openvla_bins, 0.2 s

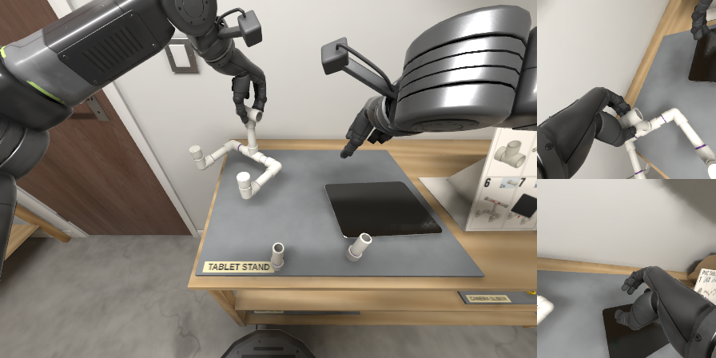R 168 -72 368, -12 46 88, 53 -72 45, 39, tips 15 20 124, 23 74 125, 7 74 125, -10 40 66, -21 39 60. L -43 -152 425, -4 71 71, -61 54 -57, 18, tips 16 -29 124, 24 -61 125, 6 -62 126, -10 -43 56, -22 -42 51. Base. Head 0 35. Camera 410, 0 -71 -71

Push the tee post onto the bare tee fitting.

128 128 128 128 128 128 104 128 128 128 128 128 128 128 128 128 128 128 128 128 128 128 119 112 140 126 109 110 7 128 128 128 128 128 128 128 128 128 128 128 128 128 128 128 128 128 128 128 128
